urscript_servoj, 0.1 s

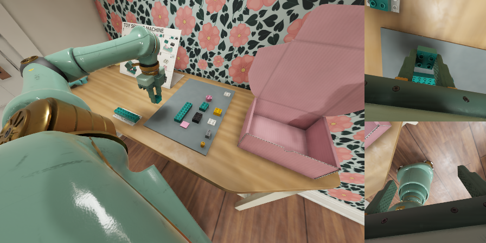R joints 133 49 -98 108 -108 122 -162, 457 -227 229, 0 0 -100, 0 -100 0, 110. L joints 133 98 -112 123 133 -122 -3, 357 457 91, 1 0 -100, 95 33 1, 31. Torso joints 243. Base. Head 49 49. Camera 159 59 424, 43 50 -75, 75 -66 0
servoj([2.3224, 0.8572, -1.7094, 1.8925, -1.8817, 2.1289, -2.8334]) # right
rq_move(0) # right
servoj([2.3140, 1.7127, -1.9526, 2.1508, 2.3202, -2.1354, -0.0481]) # left
rq_move(184) # left
set_torso([0.243])
set_base([0.000, 0.000, 0.0000])
set_head([0.8508, 0.8514])

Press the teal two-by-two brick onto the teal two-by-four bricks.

servoj([2.3223, 0.8570, -1.7100, 1.8928, -1.8828, 2.1286, -2.8331]) # right
servoj([2.3540, 1.9105, -1.9217, 2.2572, 2.4069, -2.3246, 0.0045]) # left
rq_move(209) # left
